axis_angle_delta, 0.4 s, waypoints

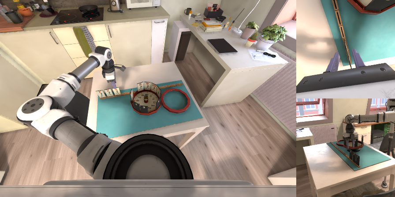R 751 227 885, -1 0 -100, -98 -21 1, 40. Base. Head 0 54. Camera 243 0 1425, 59 0 -81, 0 -100 0

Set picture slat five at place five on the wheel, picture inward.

position: 0.0 0.1 -4.4; rotation: 0.21 -0.97 0.10 0.3
